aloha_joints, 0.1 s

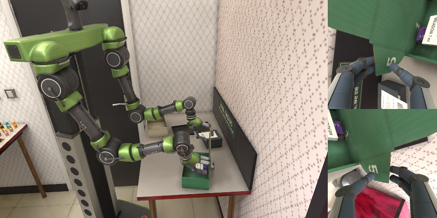R joints -15 19 87 14 -97 5, 668 -18 1039, 69 33 -64, 69 -2 73, 31, tips 0 -25 145, 12 24 146, -12 23 146. L joints 11 6 104 14 -102 2, 614 269 1037, 76 -5 -65, -63 -26 -73, 32, tips 0 25 145, 12 -24 147, -12 -24 146. Torso joints 776. Base. Camera 809 -844 1797, -35 82 -45, 93 36 -6
[0.188, 0.112, 1.815, 0.243, -1.780, 0.033, 0.25, 0.000, 0.025, 0.145, 0.012, -0.024, 0.147, -0.012, -0.024, 0.146, -0.257, 0.327, 1.526, 0.240, -1.688, 0.083, 0.25, 0.000, -0.025, 0.145, 0.012, 0.024, 0.146, -0.012, 0.023, 0.146, 0.776, 0.000, 0.000, 0.000]

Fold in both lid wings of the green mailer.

[0.189, 0.112, 1.814, 0.243, -1.780, 0.032, 0.24, 0.000, 0.023, 0.145, 0.012, -0.021, 0.147, -0.012, -0.022, 0.147, -0.258, 0.329, 1.523, 0.240, -1.687, 0.083, 0.24, 0.000, -0.022, 0.145, 0.012, 0.022, 0.146, -0.012, 0.021, 0.146, 0.776, 0.000, 0.000, 0.000]
